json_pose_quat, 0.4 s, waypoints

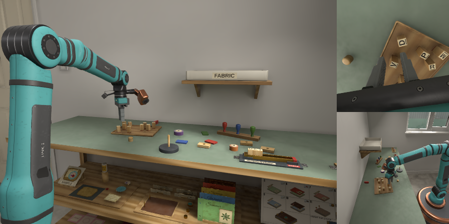R 703 1 890, 0 -1 -100, 79 61 0, 30. Base. Camera -366 -519 1163, 95 22 -20, 23 -97 -1
{"arm": {"position": [0.703, 0.001, 0.890], "rotation": [0.002, 0.439, 0.898, -0.002], "gripper": 0.030}, "base": [0.000, 0.000, 0.000]}

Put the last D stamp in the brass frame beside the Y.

{"arm": {"position": [0.713, 0.031, 0.874], "rotation": [0.000, 0.423, 0.906, 0.002]}}
